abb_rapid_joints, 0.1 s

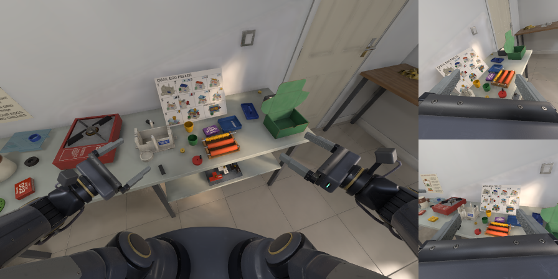R joints 51 -25 -3 137 72 80 53, 315 -241 1201, 78 61 -12, 62 -79 0, 110. L joints 45 -18 -9 145 75 75 18, 317 231 1151, 80 -59 -12, -59 -72 -36, 110. Torso joints 542. Base. Camera 44 2 1552, 65 0 -76, 0 -100 0
T_ROB_R: MoveAbsJ [50.6,-24.7,-3.4,137.3,71.7,80.5,52.5], vmax, fine, tool0;
T_ROB_R: g_MoveTo 110.0;
T_ROB_L: MoveAbsJ [44.9,-18.1,-9.1,144.6,74.6,74.5,17.6], vmax, fine, tool0;
T_ROB_L: g_MoveTo 110.0;
Set_torso [542.3];
Set_base [0.0,0.0,0.0];

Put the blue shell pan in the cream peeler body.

T_ROB_R: MoveAbsJ [50.6,-24.5,-3.3,137.2,71.8,80.4,52.4], vmax, fine, tool0;
T_ROB_L: MoveAbsJ [44.8,-18.1,-8.9,144.7,74.8,74.3,17.6], vmax, fine, tool0;
Set_base [24.2,-19.8,-1.2];
